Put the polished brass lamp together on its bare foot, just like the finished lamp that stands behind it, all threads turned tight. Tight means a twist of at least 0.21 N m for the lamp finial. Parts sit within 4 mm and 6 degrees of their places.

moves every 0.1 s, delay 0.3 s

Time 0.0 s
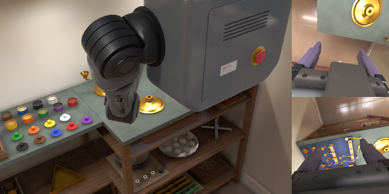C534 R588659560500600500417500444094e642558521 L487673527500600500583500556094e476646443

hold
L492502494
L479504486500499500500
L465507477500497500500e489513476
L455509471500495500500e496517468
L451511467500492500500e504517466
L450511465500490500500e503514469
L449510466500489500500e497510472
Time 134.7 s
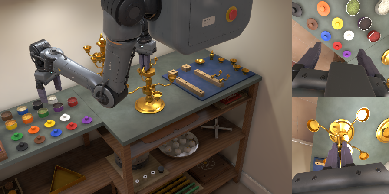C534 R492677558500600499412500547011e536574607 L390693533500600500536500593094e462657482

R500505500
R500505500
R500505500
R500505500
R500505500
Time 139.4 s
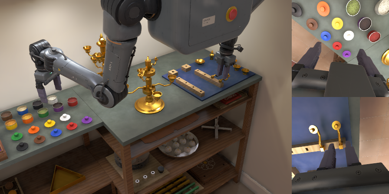C534 R592716601496600501560503420027e642587596 L390693533500600500536500593094e462657482

hold
R499508500499501499500
R498515500498501498500
R498515500
R500512500
R501507500
hold
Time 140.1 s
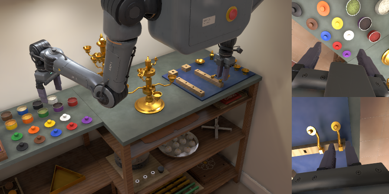C534 R592720601497600500559501419027e639590598 L390693533500600500536500593094e462657482

hold
R500500500500500500473
hold
hold
hold
hold
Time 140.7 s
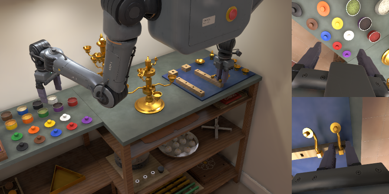C534 R592723601498600499559501419027e637591600 L390693533500600500536500593094e462657482

hold
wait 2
R500488500
R499476500
R492470497
R482468494500498500500
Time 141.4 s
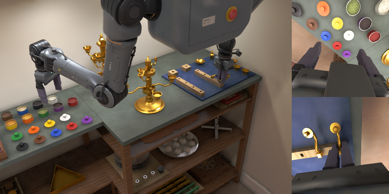C534 R592723601498600499559501419011e637591600 L390693533500600500536500593094e462657482

R468466491500493500500
R459466488500488500500
R454467486500482500500
R453468485500477500500
R452469486501474499500
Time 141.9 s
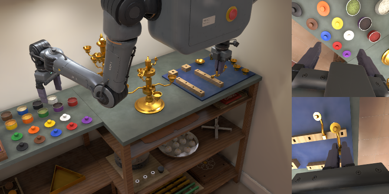C534 R584707599497600499563501422011e641586597 L390693533500600500536500593094e462657482

R452469486501472499500
R452469485500471500500e448497527
R453470485500471500500e444492525
R452470485500471500500e439486522
R451470484500471500500e433474518
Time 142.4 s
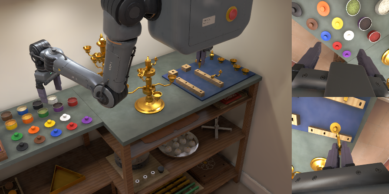C534 R558689591498600500590502456011e623588610 L390693533500600500536500593094e462657482

R452470485500471500500e431463512
R453469486501471500500e437465504
R452469485500471500500e441462497
R452470484500472500500e444465491
R452471485500472500500e450468487
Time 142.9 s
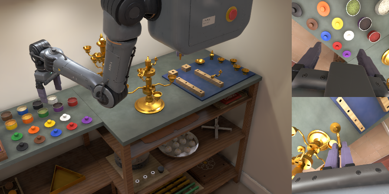C534 R531672583499600499599501511011e588576621 L390693533500600500536500593094e462657482

R453473485500472500500e453466482
R456479486500475500500e458473481
R460487487500478500500e464487483
R465498487500482500500e468498485
R469508488500486500500e470503486
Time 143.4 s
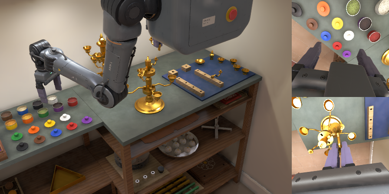C534 R505656574500600500579501561011e558557616 L390693533500600500536500593094e462657482

R476519489500489501500
R483528491500490501500
R491536493500492500500
R496539495500495500500e488530498
R499533496500497501500e494529501
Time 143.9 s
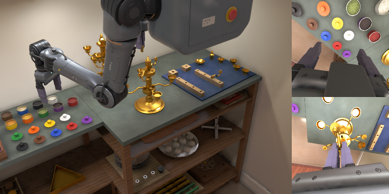C534 R487657568500600500555500583011e540556607 L390693533500600500536500593094e462657482

R501523498e496518499
R501512500
hold
hold
hold
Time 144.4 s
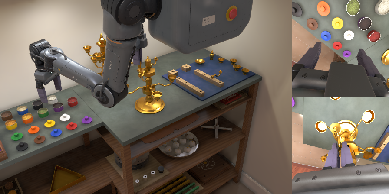C534 R484675565500600499547501588011e534569606 L390693533500600500536500593094e462657482

R500500500
R502500501
R504500503
R504500503
R504500503
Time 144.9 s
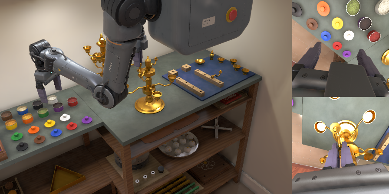C534 R485676565500600499547501588011e534569606 L390693533500600500536500593094e462658482

R504500503
R505500503
R505501503
R504501503
R504502503
